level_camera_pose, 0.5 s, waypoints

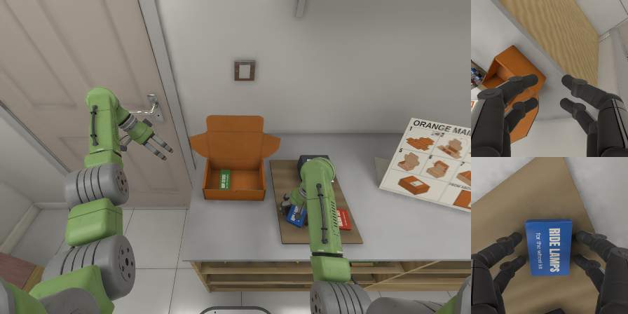R 229 694 337, 0 100 0, -88 0 48, 70, tips 18 -43 147, 18 43 147, -18 43 146, -18 -43 147. L -274 562 527, 50 86 0, -61 36 71, 30, tips 19 23 146, 18 -23 147, -18 -24 147, -18 23 147. Base. Head 0 48. Camera 1573, 0 75 67, 100 0 0
R557674334500600500412500548070t500500500i500500500m500500500r500500500 L432640382550586500439536571030t500500500i500500500m500500500r500500500 B500500500 E500500

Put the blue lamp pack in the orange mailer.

R557674334500600499412500548060t500505500i500495500m500495500r500504500 L432641382549587499438536570031 E499500
